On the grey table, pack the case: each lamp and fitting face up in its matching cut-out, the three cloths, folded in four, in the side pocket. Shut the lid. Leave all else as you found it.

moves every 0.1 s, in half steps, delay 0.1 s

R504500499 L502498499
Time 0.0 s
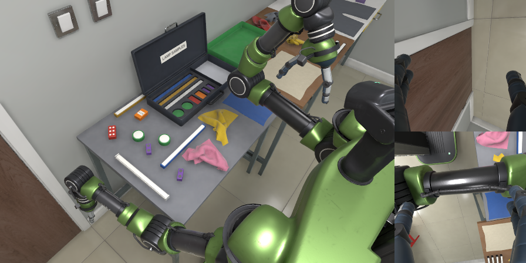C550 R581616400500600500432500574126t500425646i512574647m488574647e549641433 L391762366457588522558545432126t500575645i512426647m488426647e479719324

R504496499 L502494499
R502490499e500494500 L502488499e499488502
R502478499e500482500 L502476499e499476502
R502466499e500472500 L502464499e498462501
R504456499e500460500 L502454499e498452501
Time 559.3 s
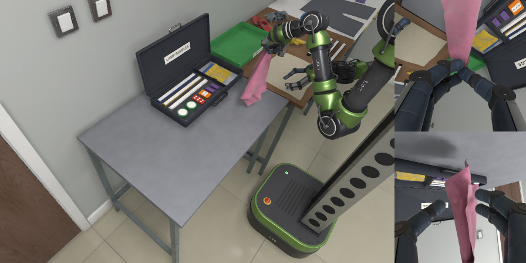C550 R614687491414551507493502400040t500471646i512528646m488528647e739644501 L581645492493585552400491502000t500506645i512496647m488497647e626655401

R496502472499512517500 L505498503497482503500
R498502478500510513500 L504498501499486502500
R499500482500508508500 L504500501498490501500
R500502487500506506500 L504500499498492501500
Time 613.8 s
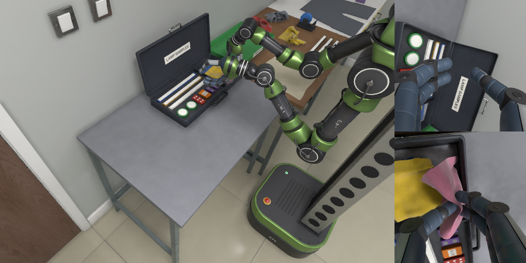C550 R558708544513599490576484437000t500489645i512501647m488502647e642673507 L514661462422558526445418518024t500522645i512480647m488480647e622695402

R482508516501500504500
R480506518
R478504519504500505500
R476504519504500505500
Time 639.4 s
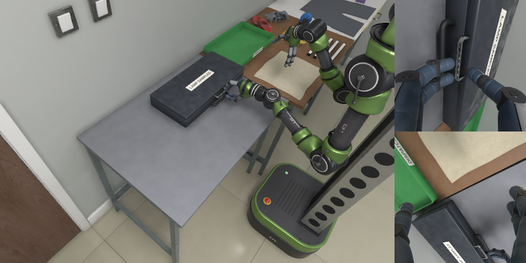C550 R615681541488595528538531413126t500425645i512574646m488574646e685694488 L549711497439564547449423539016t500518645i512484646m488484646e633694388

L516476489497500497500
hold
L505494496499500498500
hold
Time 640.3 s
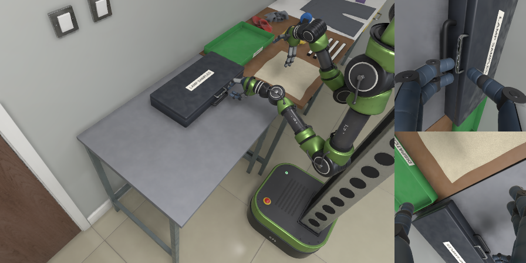C550 R615681541488595528538531413126t500425645i512574646m488574646e685694488 L551707495441567545447426541021t500520645i512482646m488482646e634694386

L504480484497496497500t500525500i500474500m500474500
L503476482496494495500t500527500i500472500m500473500
L505474480496494493500t500526500i500473500m500472500
L505474480496494493500t500527500i500472500m500474500
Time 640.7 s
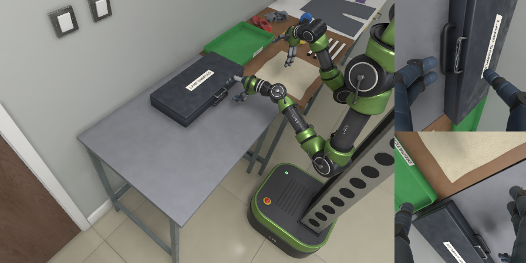C550 R615680541488595528538531413126t500425645i512574646m488574646e685694488 L551704492442569543444428540081t500550646i512452647m488452647e634694386

L505474480496496493500t500519500i500483500m500481500
L505474480496496495500i500489499m500490500
L506474479496496495500t500506499i500495499m500494499
L506474479496494495500
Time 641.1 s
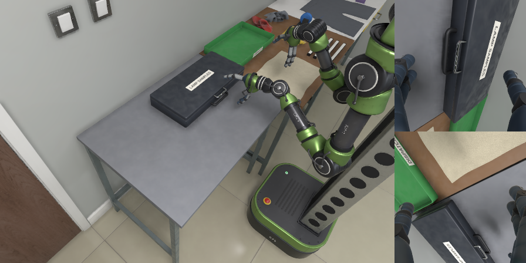C550 R615681541488595528538531413126t500425645i512574646m488574646e685694488 L552700489443572540440431541126t500573646i512429647m488429647e634694386

L506474479496494493500t500502500m500497500
L505474480496494493500i500499500
L505472480496494493500
L505474480496494495500
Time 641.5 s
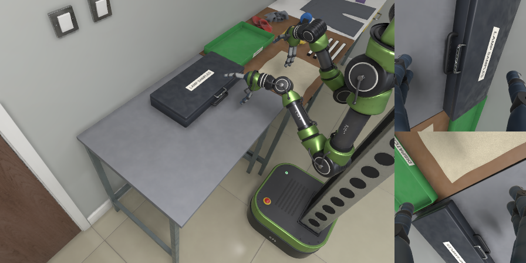C550 R615681541488595528538531413126t500425645i512574646m488574646e685694488 L553696485445575536436434540126t500575646i512426646m488425647e634694387

L505474480496496495500
L505474480496496495500
L505472480496494493500
L506472479496494493500
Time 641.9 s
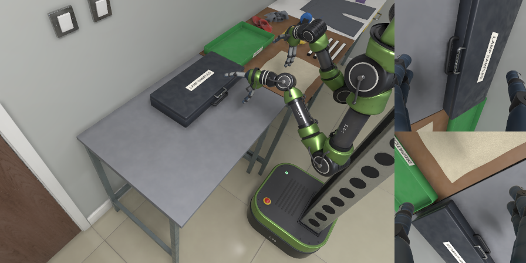C550 R615681541488595528538531413126t500425645i512574646m488574646e685694488 L553691482447578533433437540126t500575646i512426647m488426647e633694388

L506474479496494493500
L505474480494496495500
L505474480496496495500
L505474480496494495500
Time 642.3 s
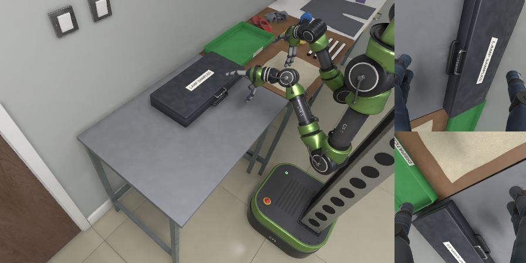C550 R615681541488595528538531413126t500425645i512574646m488574646e685694488 L554687478449581529429441539126t500575646i512426647m488426647e632694390

L506474479496494493500
L506474479496494493500
L505476482496496493500
L504482484
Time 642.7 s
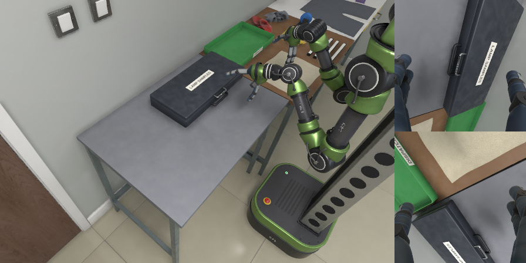C550 R615681541488595528538531413126t500425645i512574646m488574646e685694488 L555683475451583526426445538126t500575646i512426647m488426647e631695393

L503486489497498497500
hold
hold
hold
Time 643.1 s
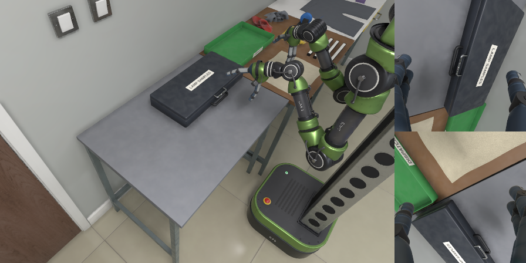C550 R615680541488595528538531413126t500425645i512574646m488574646e685694488 L555681473453585524424447538126t500575646i512426647m488426647e630695394

hold
hold
hold
hold
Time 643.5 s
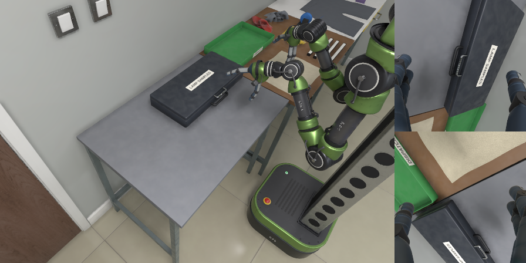C550 R615681541488595528538531413126t500425645i512574646m488574646e685694488 L555681473453585524424447538126t500575646i512426647m488426647e630695394

hold
hold
hold
hold
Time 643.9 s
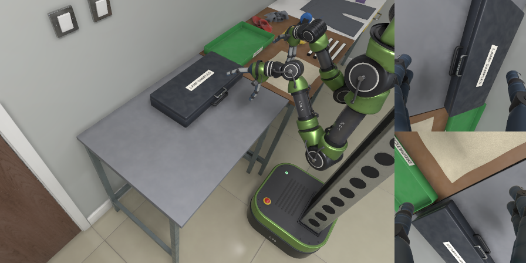C550 R615681541488595528538531413126t500425645i512574646m488574646e685694488 L555681473453585524424447538126t500575646i512426647m488426647e630695394

done
